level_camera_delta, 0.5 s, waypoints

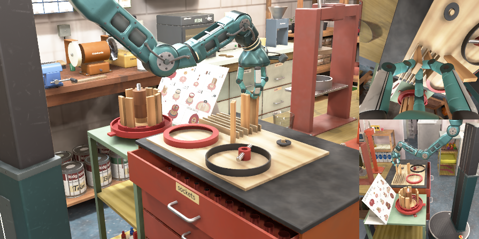R 225 344 1267, 0 100 0, -81 0 -59, 12, tips 0 -18 152, 11 6 150, -11 6 151. Base. Camera 481, -1 32 95, 100 4 0

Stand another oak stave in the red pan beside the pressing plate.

R466459519501486501488t500514493i489493494m513492493
